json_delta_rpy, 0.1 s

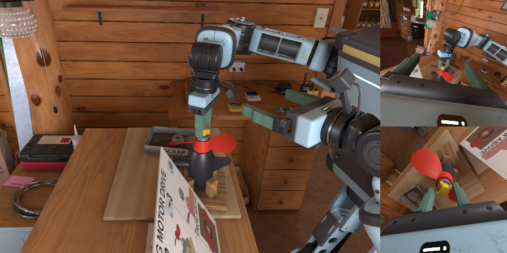R 481 -175 243, -1 0 -100, 60 80 -1, 46. L 418 63 429, 41 -91 -7, -91 -41 2, 110. Camera 679 519 658, -20 -85 -49, -98 21 3

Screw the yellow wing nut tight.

{"right": {"rotation": {"roll": 0.2, "pitch": 0.2, "yaw": 11.9}}}
